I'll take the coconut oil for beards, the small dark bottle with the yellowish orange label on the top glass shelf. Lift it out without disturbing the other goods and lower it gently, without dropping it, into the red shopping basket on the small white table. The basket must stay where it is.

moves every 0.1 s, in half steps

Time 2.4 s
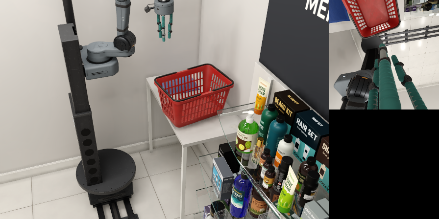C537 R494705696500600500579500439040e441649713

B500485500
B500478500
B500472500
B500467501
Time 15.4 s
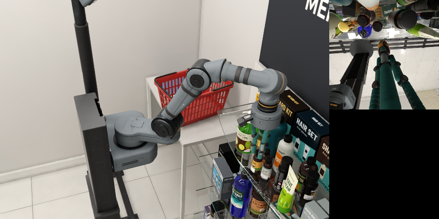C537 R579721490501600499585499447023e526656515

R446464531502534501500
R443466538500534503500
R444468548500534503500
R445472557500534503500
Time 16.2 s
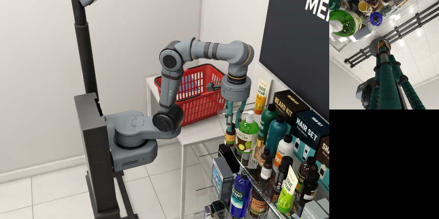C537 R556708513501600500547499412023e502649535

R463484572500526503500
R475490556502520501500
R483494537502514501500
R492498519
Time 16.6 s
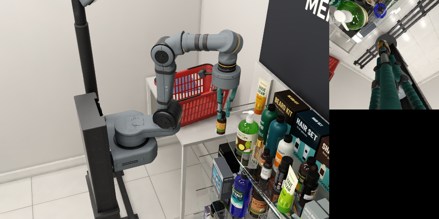C537 R550706526500600499533499406023e496649543

hold
hold
hold
hold
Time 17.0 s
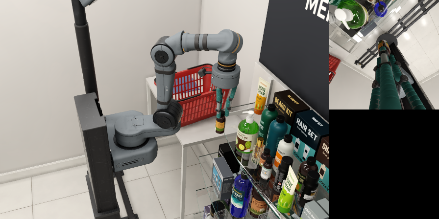C537 R550706526500600500532500405023e496649543

hold
hold
B500504500
B500512500
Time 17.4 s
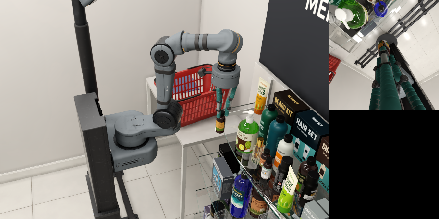C537 R550706526500600500532500405023e495649543

B500521500
B500530500
B501539500
B501546500
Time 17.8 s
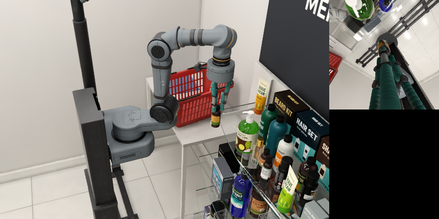C537 R546706538500600500532500405023e492649555

B500552499
B501558499
B501562500
B500566500
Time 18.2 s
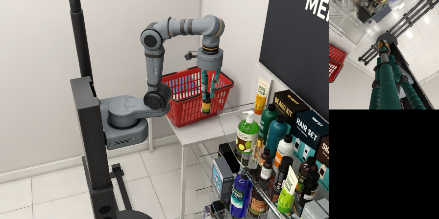C537 R538706562500600500532500405023e484649578

B501568500
B501569500
B500568500
B501567499
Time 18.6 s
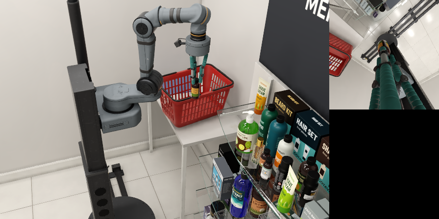C537 R528706591500600500532500405023e474649607

B501564499
B500560500
B501556500
B501550500
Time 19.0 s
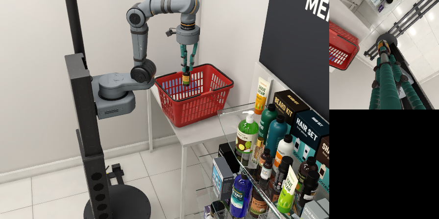C537 R519706616500600500532500405023e465649633

B500543500
B500535500
B500527500
B500518500
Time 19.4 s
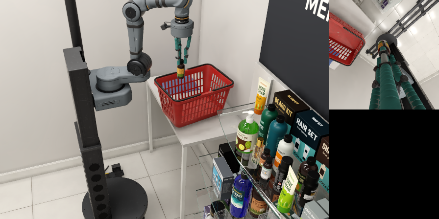C537 R514706632500600500532500405023e460649648

B500509500
hold
hold
hold
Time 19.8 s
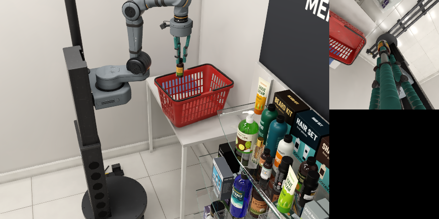C537 R513706633500600500532500405023e459649650

hold
hold
hold
hold
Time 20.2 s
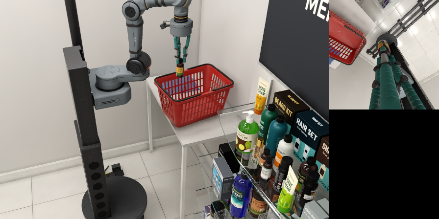C537 R513706633500600500532500405023e459649650

hold
hold
hold
hold
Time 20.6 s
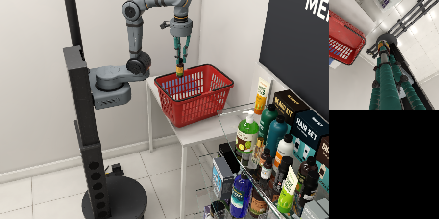C537 R513706633500600500532500405023e459649650

hold
hold
hold
hold
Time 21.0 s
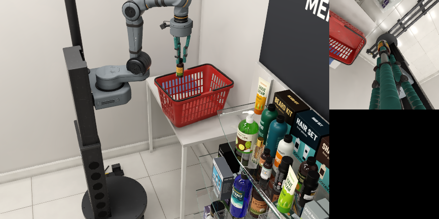C537 R513706633500600500532500405023e459649650

hold
hold
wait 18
R504508518
R511518540
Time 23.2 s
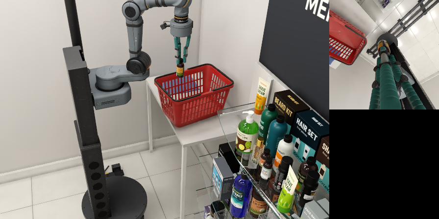C537 R514707636500600500532500405023e459649650

R518528564
R523536582
R524542591
R526544595
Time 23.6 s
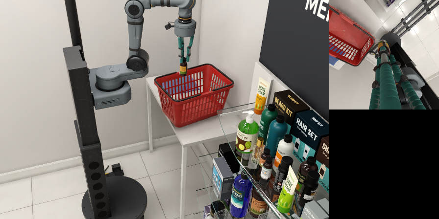C537 R519716653499600499532499405023e461649657

R526548595
R526552595
R526554592
R525556589
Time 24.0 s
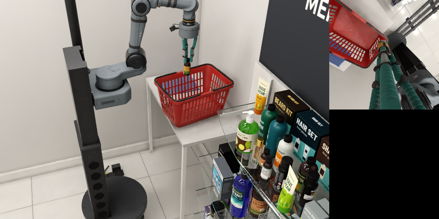C537 R525727673499600499532499405023e467649665

R525560586502500497500
R523564585
R523566582
R524570581
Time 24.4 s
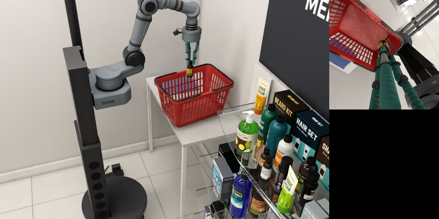C537 R530742692499600499532499405023e475652674

R522574577
R521578571
R520584566504500498500
R519588560
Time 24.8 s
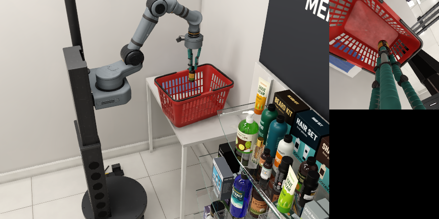C537 R534760707499600500532500405023e485658685

R517592552
R515596545
R512600535
R509604526
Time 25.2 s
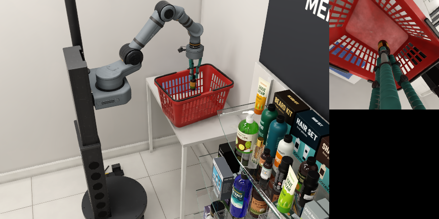C537 R537782716499600500532500405023e495669694

R507606517
R506606509
R503608502
R503606500
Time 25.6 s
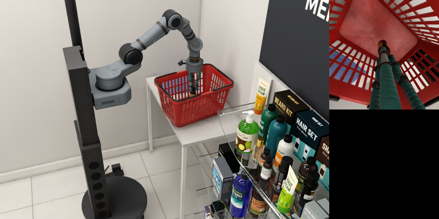C537 R537806718500600500532500405023e504683701

R501596498
R502582497
R502558497
R501538498
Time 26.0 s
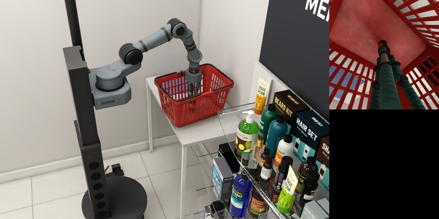C537 R537822718500600500532500405023e510696703

R500526500
R500520500
R500514497
hold
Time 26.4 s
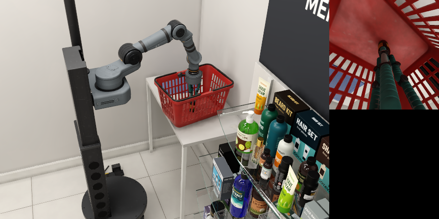C537 R537823718501600500532500405023e511699704

hold
R501514498499500502517
hold
hold
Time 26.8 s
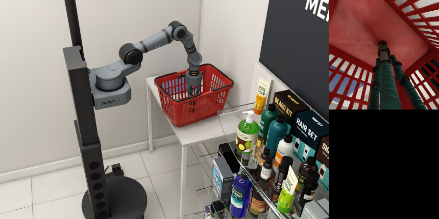C537 R538826718500600499532500405035e511701704

hold
hold
hold
R500498500
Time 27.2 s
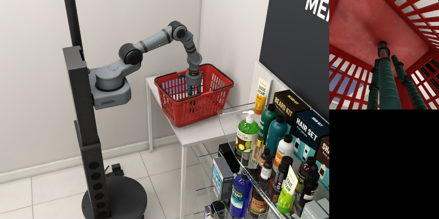C537 R537825718500600500532500405040e511700704

R500482500
R500462500500500500510
R498442499
R500426500500500500519
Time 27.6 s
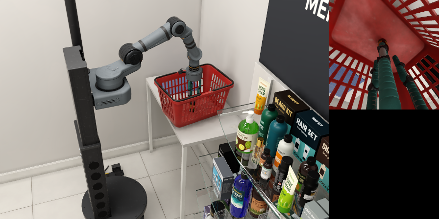C537 R537815718500600500532500405051e509694703

R500410500
R498402499500500500515
R494398498
R490398497499500502516e454438482
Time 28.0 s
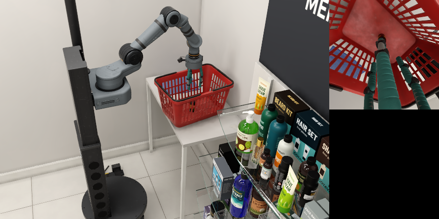C537 R537794718501600500532500405071e502678699

R482400494e449442481
R474404491e447442477
R469412488e449448479
R469424488
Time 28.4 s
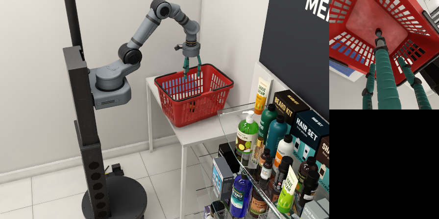C537 R531773716501600500532500405080e490665694

R474444491
R483462496
R491482499
hold
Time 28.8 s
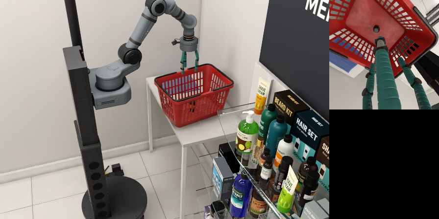C537 R528766715500600500532500405080e484660692

hold
hold
hold
hold
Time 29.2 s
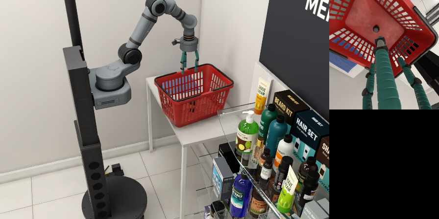C537 R528767715500600500532500405080e484661692

hold
hold
hold
hold
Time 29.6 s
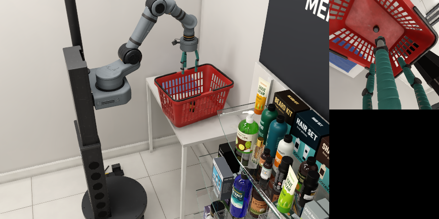C537 R528767715500600500532500405080e484661692

done
